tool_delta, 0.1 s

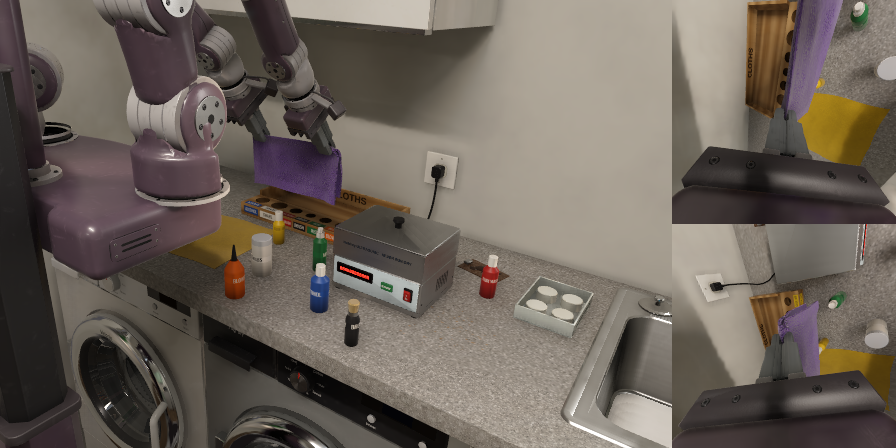R -6 303 1089, 34 82 47, -47 58 -67, 4. L -148 308 1183, 33 82 46, -48 57 -67, 4. Base. Camera 579, 2 40 92, 100 -5 0

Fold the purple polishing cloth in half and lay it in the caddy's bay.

R502499500500500500496 L500500500500499500496 B500505499
